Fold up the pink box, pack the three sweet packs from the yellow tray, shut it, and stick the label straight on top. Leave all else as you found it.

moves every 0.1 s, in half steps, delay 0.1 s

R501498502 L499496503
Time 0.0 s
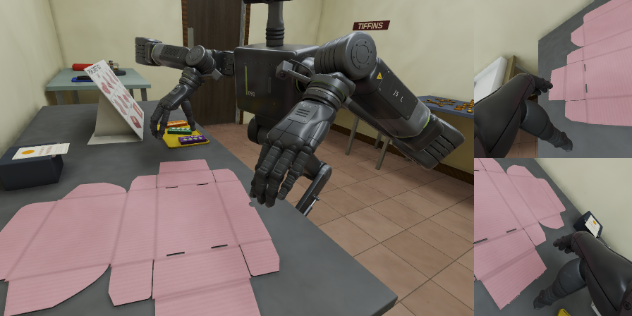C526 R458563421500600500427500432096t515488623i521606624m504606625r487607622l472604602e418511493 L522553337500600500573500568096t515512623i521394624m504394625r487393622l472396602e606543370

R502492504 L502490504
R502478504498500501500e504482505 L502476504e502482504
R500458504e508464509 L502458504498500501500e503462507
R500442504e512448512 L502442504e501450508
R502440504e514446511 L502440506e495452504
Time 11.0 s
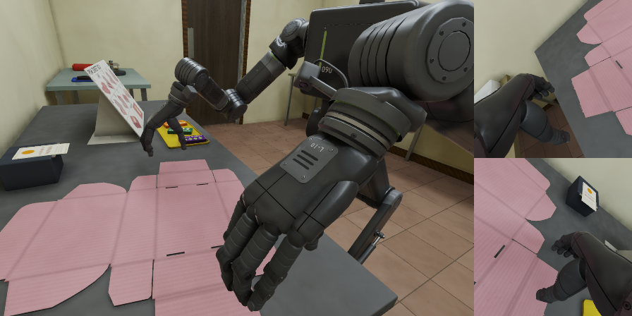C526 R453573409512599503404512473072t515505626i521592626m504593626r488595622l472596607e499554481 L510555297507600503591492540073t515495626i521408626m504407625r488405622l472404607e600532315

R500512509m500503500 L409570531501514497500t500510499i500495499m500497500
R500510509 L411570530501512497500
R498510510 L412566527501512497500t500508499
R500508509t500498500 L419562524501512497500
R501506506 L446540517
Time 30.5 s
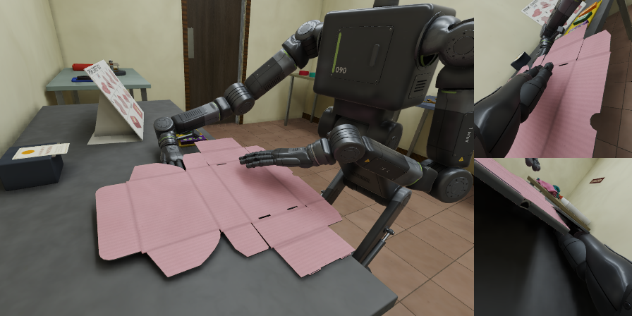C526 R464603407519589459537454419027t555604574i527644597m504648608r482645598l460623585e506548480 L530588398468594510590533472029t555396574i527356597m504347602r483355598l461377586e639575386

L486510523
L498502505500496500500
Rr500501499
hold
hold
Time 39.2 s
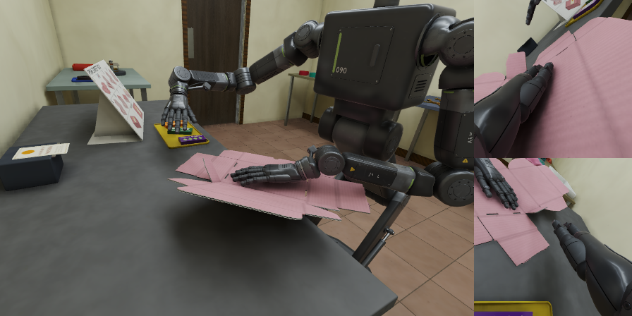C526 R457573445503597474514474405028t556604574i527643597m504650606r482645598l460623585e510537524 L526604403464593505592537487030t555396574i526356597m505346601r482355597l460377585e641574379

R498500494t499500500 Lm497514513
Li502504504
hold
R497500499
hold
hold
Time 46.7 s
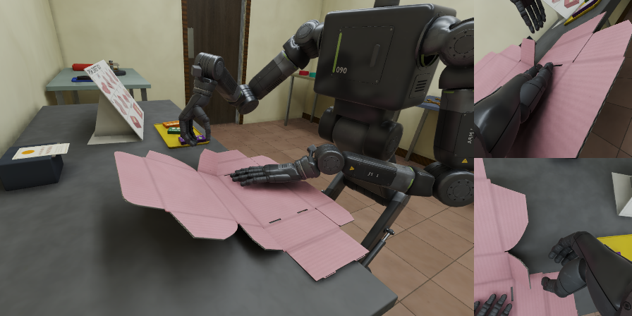C526 R475568419539585464411545509036t515521624i521573625m504572625r488573622l473575609e512553495 L526604402465594505593535487032t555396574i527354595m504344599r482353595l460377585e641574379

R512508453490528487500 L504520498m499511512r501502503
R522522449494516492500 Li500504504r501504504
R525536457498506496500e515514478 Li500505506
R522542466 Lm500512512r501502503
R517540475 Lr501504505
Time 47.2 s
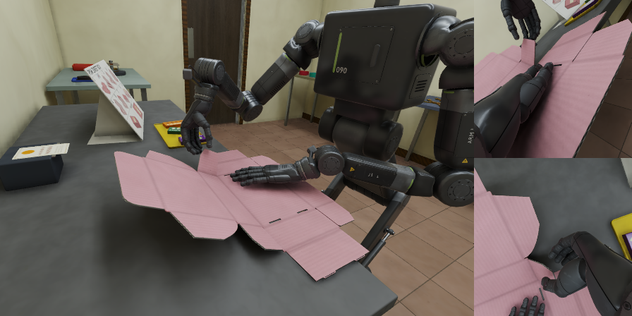C526 R479572408539579452418553521036t515521624i521573625m504572625r488573622l473575609e515557487 L526604402464593505592536487031t555396574i527355595m504344599r482353595l460377585e641574379

R515534478 Li500505506
R510520487 Li500506506m500512512r501505505
R504508494 Li500506507
Lm500512512
Lm500512512r501505504
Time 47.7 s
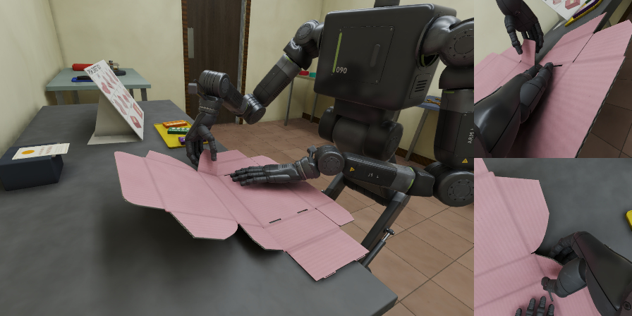C526 R482578405539579452418553521036t515521624i521573625m504572625r488573622l473575609e518559486 L526604402464593505592536487030t555396574i527356596m504346600r482354596l460377585e641574379

Lm500513513r501505505
hold
R499500498t500503500i500498500m500498500r500497500l500497500 Li500505505r500503503
Rt500505500i500496500m500495500r500495500l500495500 Lr500503504
Ri500496500r500495500l500495500 Li500505506
Rt500504500i500496500m500495500r500495500l500495500 L506522498i500506506m500513513
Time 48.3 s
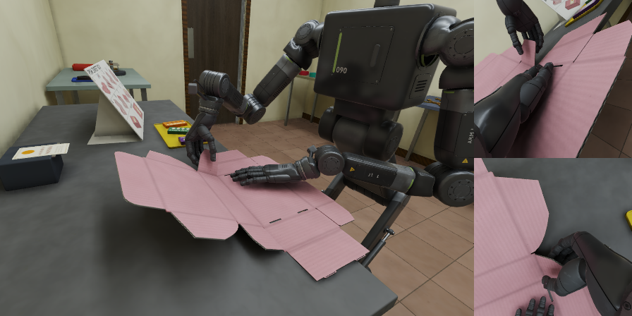C526 R482578405539579452418553521030t515525624i521570625m504569625r488569622l473572609e518559486 L526604403464593505592536487030t555396574i527356596m504346601r482355596l460377585e641574379

Rt500504500i500496500m500495500r500495500l500495500 Lm500514514r501505506
Rt500504500i500496500m500495500r500495500l500495500 Li500505505
Rt500504500i500496500m500495500r500495500l500496500 Li499506506
Rt500504500i500496500m500495500r500495500l500496500
Rt500504500i500496500m500495500r500495500l500496500
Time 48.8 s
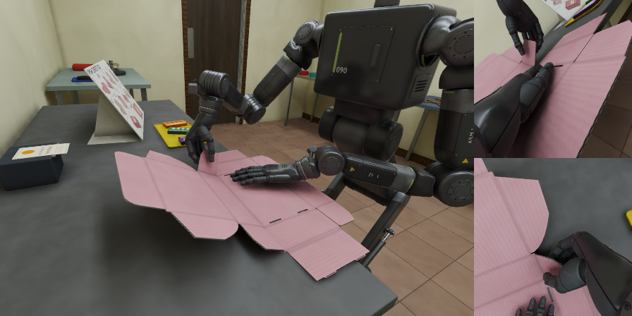C526 R482578405539579452418553521017t515530624i521564625m504561625r488561622l472564609e518559486 L526603402464593505592537487029t555396574i527357597m504346601r483355598l460377585e641574379

Rt500504500i500496500m500495500r500495500l500496500 Lm499514513
Rt500504500i500496500m500495500r500495500l500496500 Li499506506
Rt500504500i500495500m500495500r500495500l500496500
Rt500504500i500495500m500495500r500495500l500496500
Rt500504500i500494500l500496500 Li499506506
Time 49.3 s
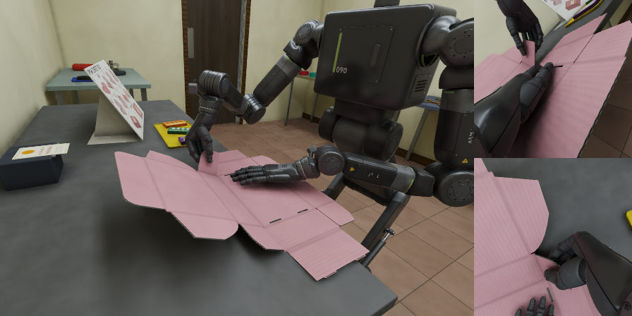C526 R482578405539579452418553521003t515537624i521557626m504552625r488552622l472557609e518559486 L526603403463593505592537487029t555396574i527357597m504347602r482356598l460377585e641574379

Rt500501500i500498500m500499500r500497500l500495500 Lr500504504
Rt501515494i499491496m500497498r500498500l500495500
Rt503530486i498484492m501493496 Li500506506r501504503
Rt505538478i498478489m501490494
Rt505535480 Li500505506m500513512
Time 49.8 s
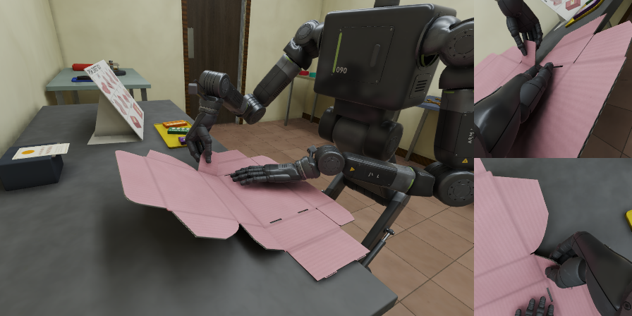C526 R482578405539579452418553521000t516542623i520556625m505551625r488549622l472551609e518559486 L526603403463593505592537487029t555396574i527357597m504347602r482356598l460377585e641574379

Ri499477489m500488494r500499500l501499500 Lr501503503
Rm500488493 Li500505506r501502503
Li500505505
Li500504505m501513513r501503504
hold
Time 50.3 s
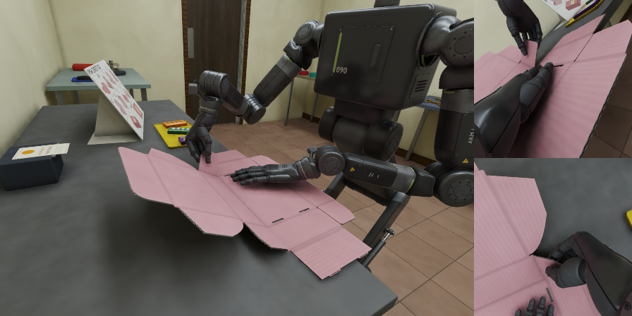C526 R482578405539579452418553521000t515542623i521556625m502551625r488548622l473550609e518559486 L526603402463593505592537487029t555396574i527356597m504346602r482355598l460377585e641573379

R496498500 Li500504504
Li500505505
Li500505505
Li500504504
Lm501513512
Li500503503
R498496501494496502500t504534481i498477489m503487493 Lr500502503
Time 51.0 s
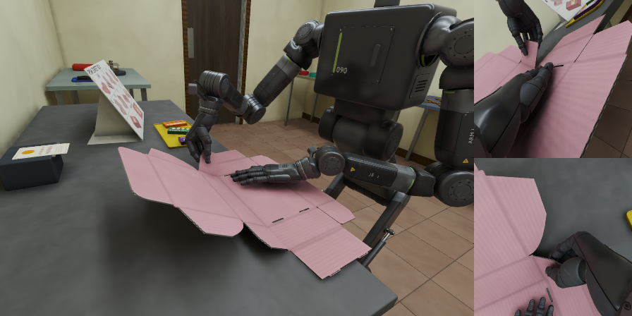C526 R482578405539579452418553521000t515542623i521556625m502551625r488549622l473550609e518559486 L526603402463593505592537487029t555396574i527358598m504347603r483356598l460377585e641573379

R502496506486490508500 Li500503502
R505494511477482517500 Li500503502m501512511r500502502
R506494515471478519500 Li500503502r501505505
R505494515469474520500 Li500503501r501504504
R504496514469470520500 Li500502500r500502502
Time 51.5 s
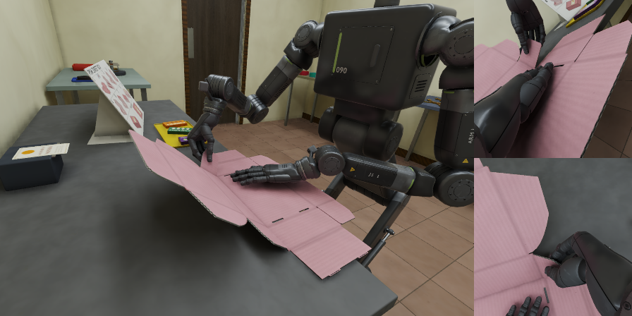C526 R483578407537574444410544500000t517542623i521555625m508551626r488548622l473550609e523561499 L526603402463593505592537487029t555396574i527357597m505347602r483356598l460377585e641574379

R503496512471468519500 Li499501500r500502502
R500498511473466518500 Li499502500m500513512
R500498509475464517500 Li499501499
R498498505477462517500 Li499500499r499503503
R498496501479462516500 Li499502504m499514514r499504504
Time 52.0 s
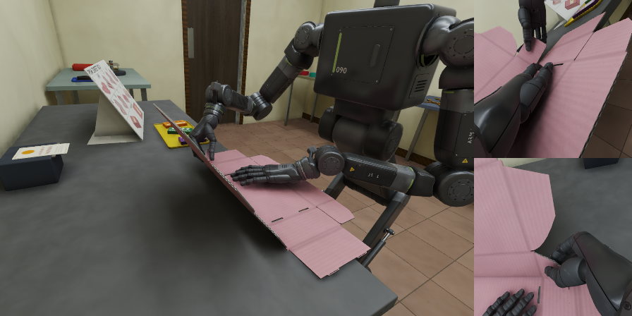C526 R484578409542568440409528469000t517541623i521556626m508551626r488548622l473550609e528561509 L526604403464593505592536487030t555396574i527356594m505345600r483354596l460377585e641574379

R497496499480460515500
R497496497483460516500 Li499503505
R497496497484458518500 Lm499515515
R498494494486460517500 Li500502503r499504505
R498492494487462515500 Li500504504m499515515
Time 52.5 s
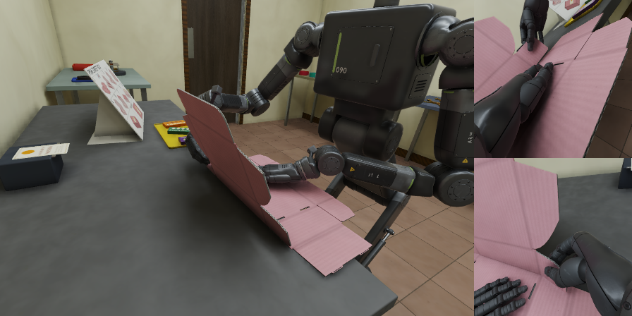C526 R484579410551566446424507436000t517541624i521556626m508551625r488548622l473550609e524557513 L526604403464593505592537487030t555396574i526356596m504346601r483355597l460377585e641573379

R498492494490470511500m497486491 Lr499504505
R498494496494482507500 Li500504504m499516515
Li500503504
Rm499489493 Lr498504504
Li500504504
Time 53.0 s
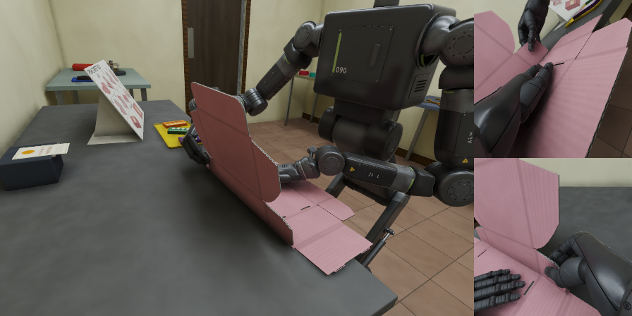C526 R484578409555567449433499426000t517541624i520556626m506549625r488548622l473550609e523557511 L526604403463593505592537487030t555396574i526356596m504346602r482355598l460377585e641573379

R499494498502496499500 Li500504504
R500496496504484498500 Lm500516514
R499496494504472498500
R499494492503462501500 Li500503504
R501494493500460504500 Lm500515514r499503503
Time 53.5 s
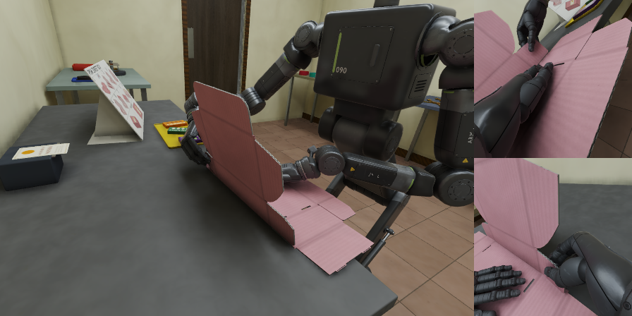C526 R484579409561567457441501419000t517540624i520556626m506550625r488548622l473550609e520556509 L526603403463593505592537487029t555396574i526357597m504347602r482356598l460377585e641573379

R507492495494462511500t501535480m499488492 Li500504505
R513494501488466518500 Li501503504
R520494506485476526500 Lm500515514
R524494511483486531500t504535480i499479490m502489494 Li500503503m500515514
R529498516482494534500 Li500503504
